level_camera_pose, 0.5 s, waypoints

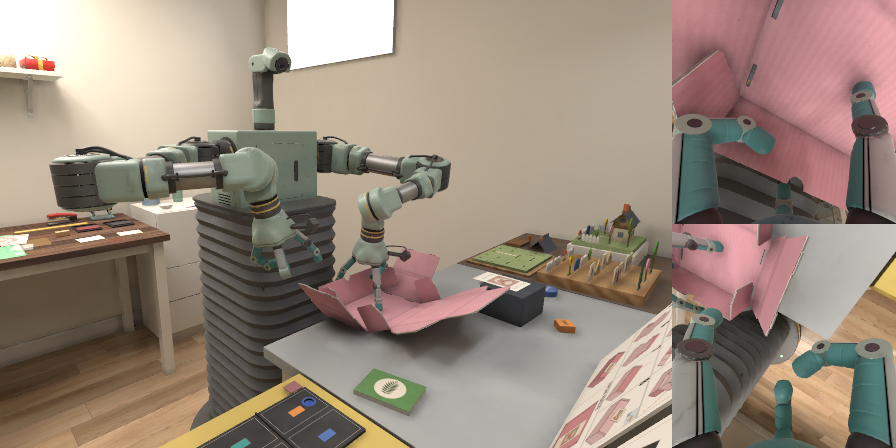R -100 297 801, 23 95 20, -73 31 -61, 63, tips 0 -81 147, 16 9 109, -17 9 108. L 86 409 1003, -5 98 17, 28 17 -95, 110, tips 0 88 145, 17 -9 108, -71 -41 146. Base. Camera 1236, 0 22 97, 100 -1 0
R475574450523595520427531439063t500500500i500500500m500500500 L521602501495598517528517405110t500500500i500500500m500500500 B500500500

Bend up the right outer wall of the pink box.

R477564450494600493427491433064t500499500 L521604502493597523527524407097t500493502m500501500
